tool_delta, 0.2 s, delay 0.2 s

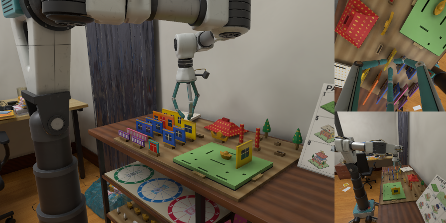R 74 310 1075, 3 100 3, -76 4 -65, 23, tips 0 -17 199, 15 9 200, -15 9 200. Base. Camera 432, -1 26 97, 100 4 0

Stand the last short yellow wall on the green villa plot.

R500501532500500500501t500500500i500500500m500500500
